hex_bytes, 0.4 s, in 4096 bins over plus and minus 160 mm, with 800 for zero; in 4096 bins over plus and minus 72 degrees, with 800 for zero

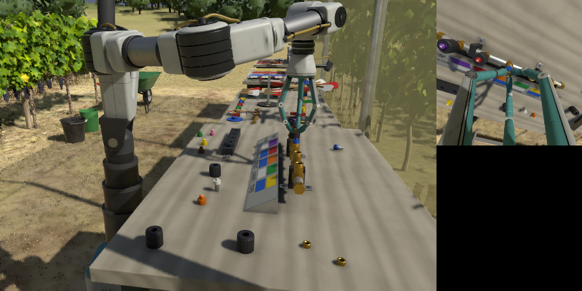R 220 259 932, 0 100 0, -29 0 -96, 10, tips 0 -12 199, 8 5 199, -11 6 199. Base. Camera 387, 0 31 95, 100 0 0

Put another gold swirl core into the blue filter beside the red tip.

80280987D800800800FFF800800800800800800800800800800800800
